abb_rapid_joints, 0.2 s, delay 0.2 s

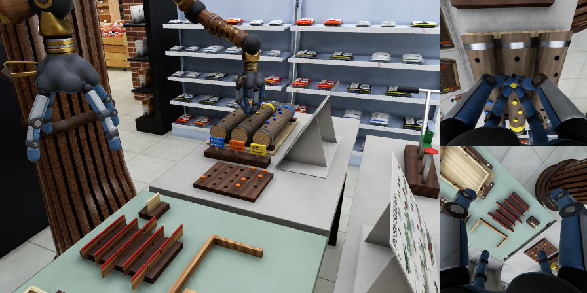R joints 91 60 -102 125 59 -97 -55, 474 -421 340, 0 0 -100, 0 100 0, 195, tips 0 -110 179, 109 0 179, 0 109 179, -109 0 179. L joints 86 55 -114 101 50 -77 74, 512 435 146, 0 0 -100, -68 -73 0, 10, tips 0 15 179, 14 0 179, 0 -15 179, -15 0 178. Torso joints 642. Base. Camera 1101 -882 621, -45 79 -41, 87 48 -2
T_ROB_R: MoveAbsJ [91.3,60.4,-102.3,124.8,58.9,-97.4,-55.3], vmax, fine, tool0;
T_ROB_R: g_MoveTo 195.4;
T_ROB_R: Set_thumb [0.0,-109.6,178.9];
T_ROB_R: Set_index [109.4,0.0,179.0];
T_ROB_R: Set_middle [0.0,109.4,179.0];
T_ROB_R: Set_ring [-109.4,0.0,179.0];
T_ROB_L: MoveAbsJ [85.9,54.7,-114.3,101.1,49.9,-77.2,74.5], vmax, fine, tool0;
T_ROB_L: g_MoveTo 9.9;
T_ROB_L: Set_thumb [0.0,14.6,178.9];
T_ROB_L: Set_index [14.5,0.0,178.5];
T_ROB_L: Set_middle [0.1,-14.9,179.1];
T_ROB_L: Set_ring [-15.3,-0.1,178.1];
Set_torso [641.5];
Set_base [0.0,0.0,0.0];

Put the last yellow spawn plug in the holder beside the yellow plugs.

T_ROB_L: MoveAbsJ [85.9,54.3,-114.8,100.2,49.1,-76.6,74.3], vmax, fine, tool0;
T_ROB_L: g_MoveTo 0.0;
T_ROB_L: Set_thumb [0.0,5.6,173.8];
T_ROB_L: Set_index [2.7,0.1,171.7];
T_ROB_L: Set_middle [0.2,-1.5,171.3];
T_ROB_L: Set_ring [-5.3,-0.1,172.7];
Set_base [0.2,0.0,0.0];
